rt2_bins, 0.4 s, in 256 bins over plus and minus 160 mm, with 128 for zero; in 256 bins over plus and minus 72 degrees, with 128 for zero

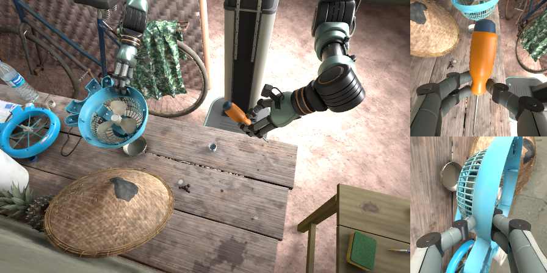R 400 -350 908, 81 -4 -59, 59 16 79, 0, tips 0 -11 144, 12 4 146, -12 5 146. L 480 101 975, 0 -71 -71, -100 0 0, 15, tips 0 16 145, 12 -15 147, -12 -16 146. Camera 856 131 1497, -49 -21 -85, -28 96 -7

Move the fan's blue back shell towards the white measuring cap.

0 127 177 128 128 128 146 255 128 128 128 128 128 128 128 128 128 128 128 128 128 128 128 255 128 128 128 128 128 128 128 128 128
